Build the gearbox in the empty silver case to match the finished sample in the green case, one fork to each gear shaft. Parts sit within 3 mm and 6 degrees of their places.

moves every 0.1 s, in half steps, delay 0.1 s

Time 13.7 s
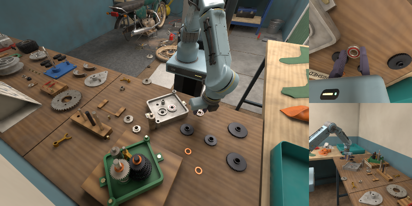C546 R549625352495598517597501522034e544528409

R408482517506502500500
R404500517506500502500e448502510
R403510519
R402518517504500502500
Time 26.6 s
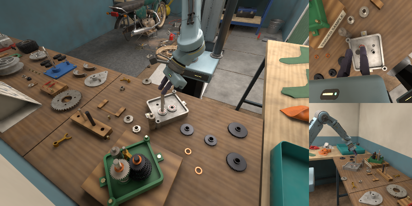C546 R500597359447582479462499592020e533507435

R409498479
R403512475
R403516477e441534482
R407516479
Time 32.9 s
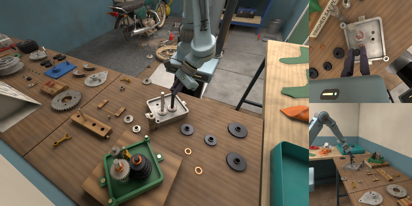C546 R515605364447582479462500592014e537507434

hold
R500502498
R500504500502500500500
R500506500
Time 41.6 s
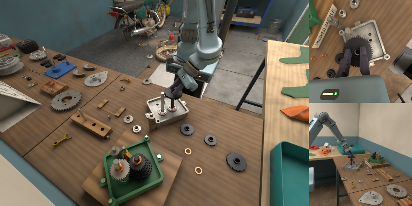C546 R514603365438577486477500597022e541508431

R502510500
R500508500
R500504500
hold
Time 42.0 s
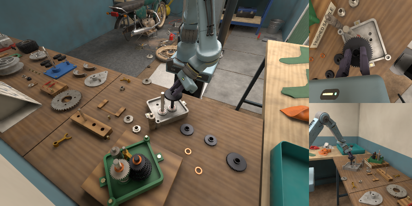C546 R514606365438577486477500597022e541509430

hold
R502520500
R500542500
R500550500
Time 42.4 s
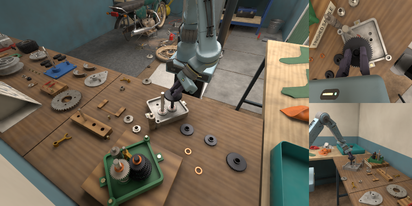C546 R514608365438577486478500597022e541509429

R502548500
R502548500
R500550500
R500538500
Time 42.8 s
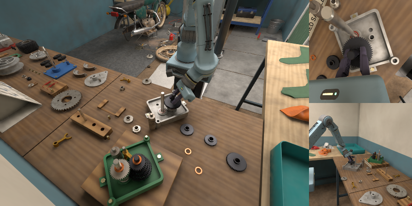C546 R514619365438577486478500597022e540515422

R502524500
R502510500
hold
hold
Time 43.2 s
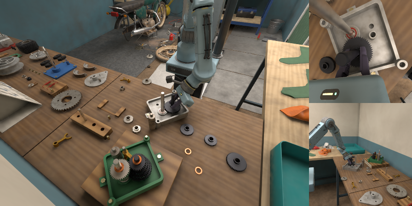C546 R514625365437577486478500597022e540519418

R500500502500500500510
R500500504500500500506
hold
hold
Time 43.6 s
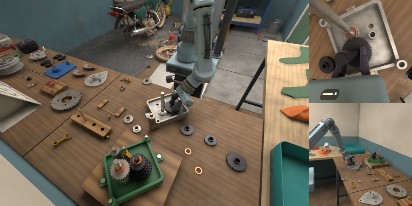C546 R514625365437577486478500597029e540518418

hold
hold
hold
R500474500
R498444500
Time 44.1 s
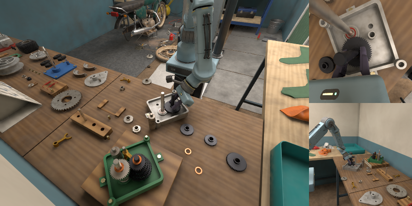C546 R514625366438577486478499597028e540518418

R498418500
R498406498
R490400494500504498500
R474408489500508494500
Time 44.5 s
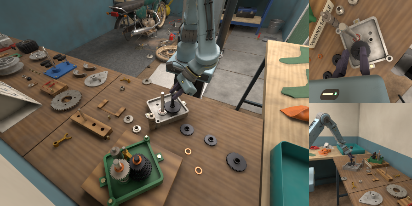C546 R514606365438577486478500597028e541510428

R451434474498512488500
R431464460495518484500e452512496
R421502455493522482500
R416528453493522480500
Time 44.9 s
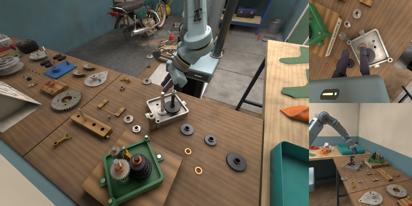C546 R502594359444582490489504599028e536507433

R418540453491522480500
R421542455491522482500
R423542454489522484500
R420544453489522484500
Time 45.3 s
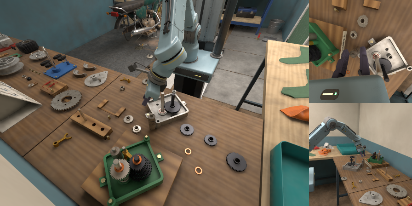C546 R484603348455589494507510599028e522518424

R421542455487520484500
R421542455487520484500
R420544453487522484500
R422546452485522484500
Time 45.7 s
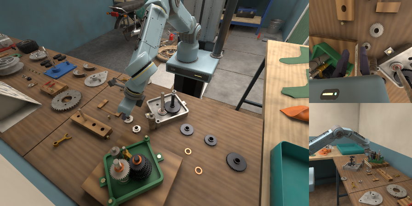C546 R466612338465593493525517595028e509534416

R431546458486518488500
R437546462488516490500
R451546470492512492500
R467546481494508494500
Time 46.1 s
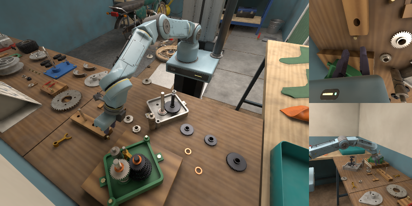C546 R451622329473596488540522589028e500556409

R486530490496506498500
R494514494498502500500
R500502498
R500498500
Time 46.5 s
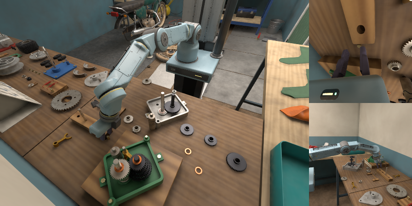C546 R448628327474596487543524587028e499568406

R500498500500500500489
R500504500
R502508498
R502514498
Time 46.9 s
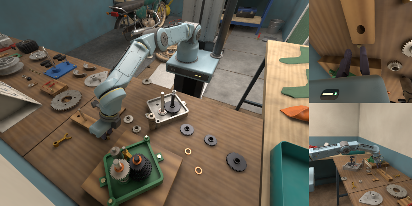C546 R448628327474596487543524587018e498568406

R500520500
R500520502
R500514500
R500508500
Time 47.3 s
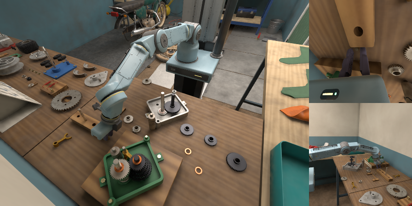C546 R448632327474596487543524587017e498569406

R500504500
hold
hold
R500500500500500500483
hold
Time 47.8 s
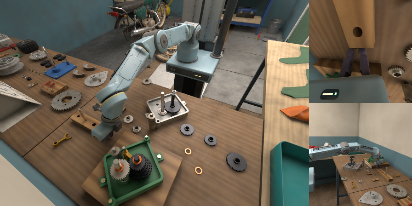C546 R448633327474596487543524587017e498570406

hold
hold
hold
hold
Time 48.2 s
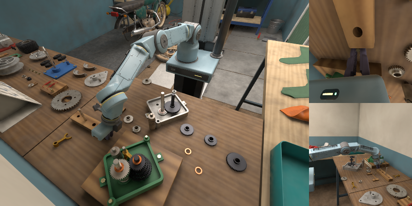C546 R448633327474596487543524587009e498570406

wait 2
R506474502500498500500
R518448505502496500500
R540430511504490498500
R561428516508482498500
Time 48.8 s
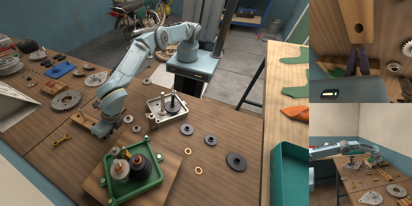C546 R450627328474596487542523588009e499565407

R575434522510478498500e519414527
R585442523512476496500
R589450525512476496500
R591454525512476496500
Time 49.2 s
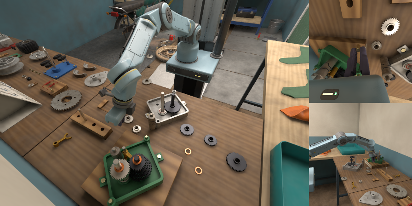C546 R466613332478597490527516595009e503546413

R593456527514474498500
R593462527514474498500
R591484527514476498500
R587512525512476500500
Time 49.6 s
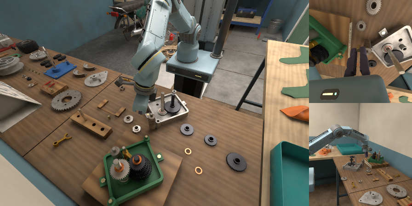C546 R486603338482598495509507599009e511532418

R559552516508482500500
R530580507506492500500
R510580502
R504560502
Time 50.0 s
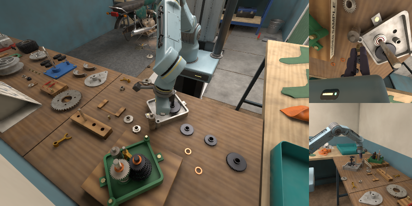C546 R499613342482598500496500600009e515530417

R500530502
hold
hold
R500500500
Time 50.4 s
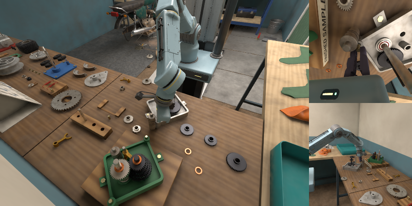C546 R500621342482598500496499600009e514533414

hold
hold
R500500498504500498500
R500502498
R500506500
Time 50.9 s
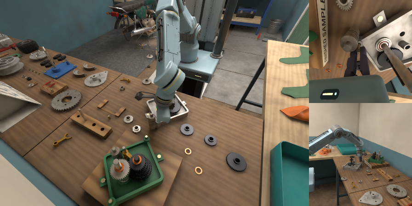C546 R500621342483599502496498600009e514534414

R500508500
R500514500
R500514500
R500512500
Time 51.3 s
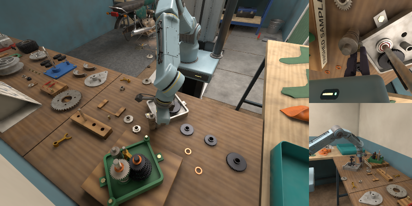C546 R500624342483599502496498600009e514535413

R500506500
hold
R500500500
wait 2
R502500500502500496500
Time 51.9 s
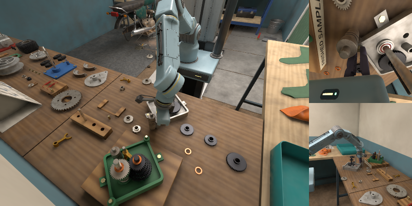C546 R500625342483599502496498600009e514536413

R504500500502500492500
R502502500
R502506500
hold
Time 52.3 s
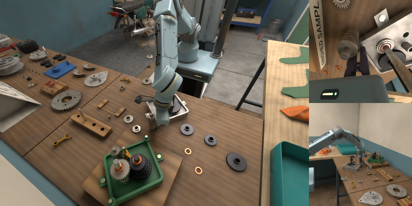C546 R500625342486599502496497600009e513537413

hold
R500502502500500498510
R500500502500500500507
hold
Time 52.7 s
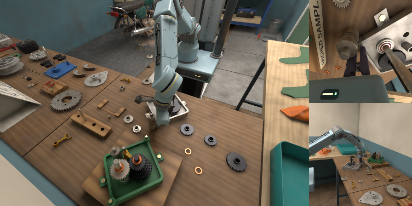C546 R500625342487599502496497600013e512537413

hold
hold
hold
hold
R498474500
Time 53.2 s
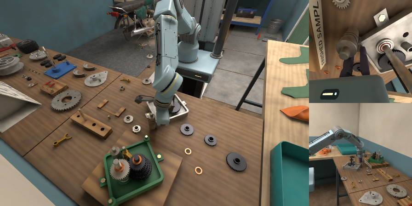C546 R500625342486599502496497600016e513536413

R498444502
R490420504
R474416505500502502500
R442442510498506506500e487482522
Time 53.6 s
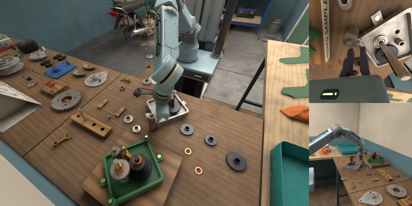C546 R499614342486599502496497600016e514532416

R416476517498508510500e473496519
R403508521500508510500
R407530519500506510500
R405540519498506510500
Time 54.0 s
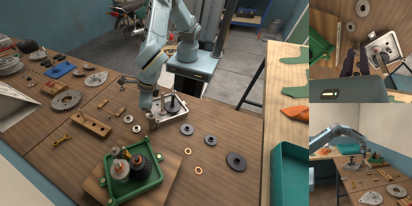C546 R483607346480598502501498600016e509530420

R407540519498508510500
R409540519500508510500
R409544519500508510500
R411544519498508510500
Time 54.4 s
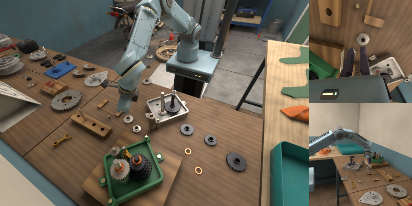C546 R462616350473596503507499600016e501537420

R415546519498506510500
R434542514500504508500
R456534509500504506500
R478518505
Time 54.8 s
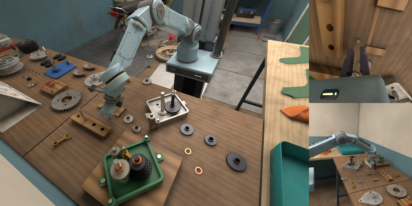C546 R444626354467594505512499599016e495546419

hold
hold
hold
R500516500
